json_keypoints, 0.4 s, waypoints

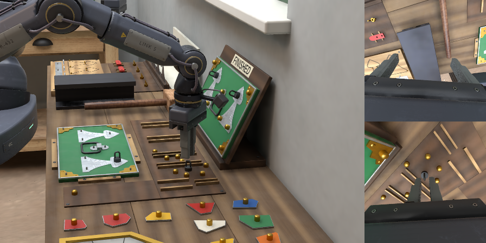R 623 -70 49, 0 0 -100, -33 -94 0, 16. L 330 450 228, 0 0 -100, 0 -100 0, 110. Base. Camera 775 -1411 590, -12 94 -32, 99 13 1
{"right": {"points": [623.7, -70.7, 169.4, 629.2, -53.2, 49.5, 617.4, -87.3, 49.4]}, "left": {"points": [330.4, 450.6, 347.7, 330.2, 385.5, 227.8, 330.2, 515.5, 227.7]}, "base": [0.0, 0.0, 0.000]}

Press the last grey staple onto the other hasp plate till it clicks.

{"right": {"points": [623.5, -69.6, 165.5, 629.8, -52.4, 45.6, 618.1, -86.5, 45.5]}, "left": {"points": [330.2, 450.5, 347.8, 330.0, 385.3, 227.9, 330.1, 515.3, 227.7]}, "base": [-0.1, -0.1, 0.000]}
